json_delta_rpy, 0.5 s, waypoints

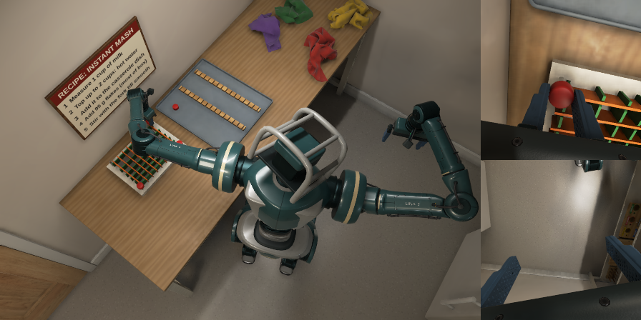R 313 -365 1161, 0 0 -100, 0 100 0, 110. L 294 699 873, -1 0 -100, -38 -92 0, 29. Base. Camera -414 -3 2379, 38 14 -91, 27 -96 -3

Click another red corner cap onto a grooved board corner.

{"right": {"position": {"x": 0.3, "y": 0.4, "z": 0.2}}, "left": {"position": {"x": 0.7, "y": -0.4, "z": -12.6}, "rotation": {"roll": -0.1, "pitch": 0.0, "yaw": 0.0}, "grip": 0.00}, "base": {"forward": 0.1, "left": 0.0, "turn_left": 0.0}}
